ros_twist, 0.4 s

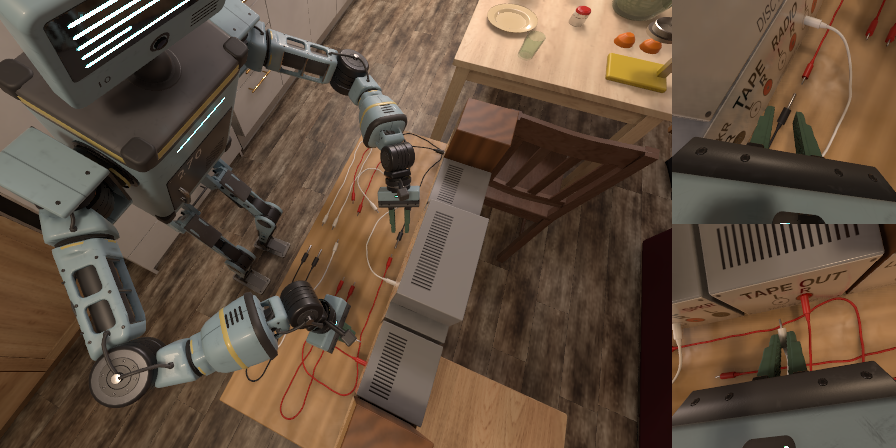R 618 -230 62, 49 2 -87, 4 -100 1, 10. L 633 108 44, 37 -53 -77, -93 -29 -24, 27. Base. Camera 641 -306 844, -21 39 -90, 90 43 -2

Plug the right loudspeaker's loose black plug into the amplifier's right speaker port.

right_twist: {linear: {x: 0.044, y: -0.008, z: -0.030}, angular: {x: 0.00, y: 0.00, z: -0.06}}
right_gripper: {position: 0.000}
left_twist: {linear: {x: 0.001, y: -0.001, z: -0.001}, angular: {x: 0.00, y: 0.00, z: 0.00}}
left_gripper: {position: 0.027}
cmd_vel: {linear: {x: 0.000, y: 0.000}, angular: {z: 0.000}}
